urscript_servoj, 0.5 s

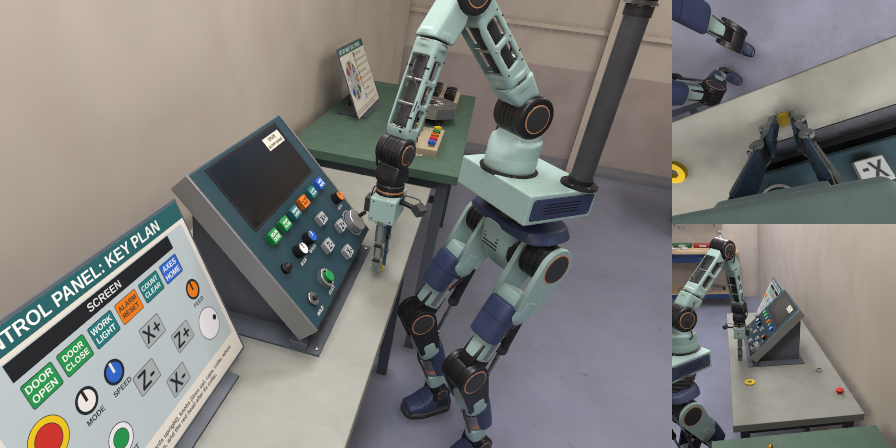R joints 1 38 10 124 -18 19 -111, 412 51 826, -1 0 -100, 71 71 0, 22. Torso joints 389. Base. Camera 991 962 1480, -39 -79 -47, -91 40 9
servoj([0.0195, 0.6625, 0.1714, 2.1705, -0.3150, 0.3391, -1.9389])
rq_move(214)
set_torso([0.389])
set_base([0.000, 0.000, 0.0000])

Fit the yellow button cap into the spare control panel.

servoj([-0.0651, 0.5808, 0.2396, 2.1236, -0.3159, 0.4754, -1.9159])
rq_move(230)
